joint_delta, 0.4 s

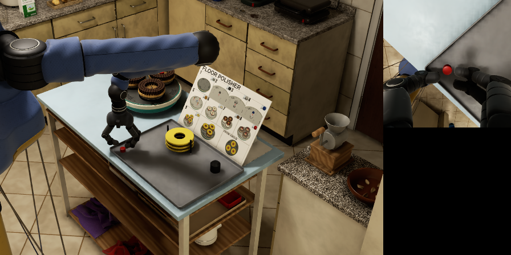R joints 87 43 -124 125 -61 -21 -128, 510 -224 40, -1 0 -100, 44 -90 0, 26, tips 0 -25 159, 15 23 161, -15 24 160. Torso joints 896. Base. Camera -885 -1337 1393, 71 40 -58, 49 -87 1

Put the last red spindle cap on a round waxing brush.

R492500498494506493495499t500500500i500500500m500500500 B500500500
